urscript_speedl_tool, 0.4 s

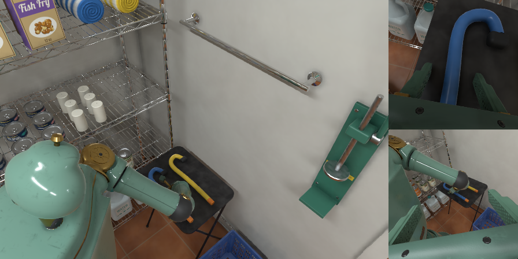R -53 675 208, -3 40 92, 100 -3 4, 110. L -141 1226 798, -46 74 49, 73 0 69, 69. Camera 1826, 1 70 71, 100 -1 0

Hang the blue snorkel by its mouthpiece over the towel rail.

speedl(in_tool([0.000, 0.000, 0.000, 0.00, 0.00, 0.00]), a=5) # right
rq_move(0) # right
speedl(in_tool([-0.003, 0.000, 0.002, 0.00, 0.00, 0.00]), a=5) # left
rq_move(95) # left
